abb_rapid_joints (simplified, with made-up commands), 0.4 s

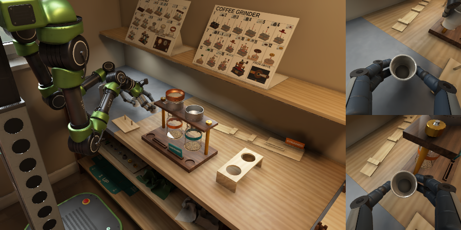R joints -31 -5 126 -27 -73 149, 504 -141 944, 42 -57 -71, -77 -64 6, 44, tips 0 -30 145, 12 31 147, -12 31 147. L joints 2 4 103 64 -110 37, 527 53 888, 44 -63 -64, -82 -58 0, 44, tips 0 31 145, 12 -31 146, -12 -30 147. Torso joints 597. Base. Camera -250 -1098 1623, 58 62 -52, 73 -68 0
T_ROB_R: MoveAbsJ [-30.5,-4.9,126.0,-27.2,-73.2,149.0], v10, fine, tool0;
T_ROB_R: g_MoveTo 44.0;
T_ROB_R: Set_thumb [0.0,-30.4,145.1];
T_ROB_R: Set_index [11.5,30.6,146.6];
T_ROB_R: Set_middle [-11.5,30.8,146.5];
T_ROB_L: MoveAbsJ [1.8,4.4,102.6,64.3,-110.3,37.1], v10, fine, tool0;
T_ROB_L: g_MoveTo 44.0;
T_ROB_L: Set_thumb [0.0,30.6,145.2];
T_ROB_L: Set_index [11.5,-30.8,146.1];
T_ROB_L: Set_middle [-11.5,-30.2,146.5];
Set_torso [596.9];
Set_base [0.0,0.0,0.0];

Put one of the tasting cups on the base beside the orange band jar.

T_ROB_R: MoveAbsJ [-32.6,-13.2,132.0,-41.5,-82.8,155.9], v300, fine, tool0;
T_ROB_R: g_MoveTo 29.5;
T_ROB_R: Set_thumb [0.0,-19.8,143.0];
T_ROB_R: Set_index [11.5,20.7,144.6];
T_ROB_R: Set_middle [-11.5,22.6,144.7];
T_ROB_L: MoveAbsJ [-4.3,2.0,105.7,63.6,-105.7,40.2], v100, fine, tool0;
T_ROB_L: g_MoveTo 29.4;
T_ROB_L: Set_thumb [0.0,19.6,142.4];
T_ROB_L: Set_index [11.5,-21.0,144.2];
T_ROB_L: Set_middle [-11.5,-20.9,144.7];
Set_base [0.0,-0.1,0.0];
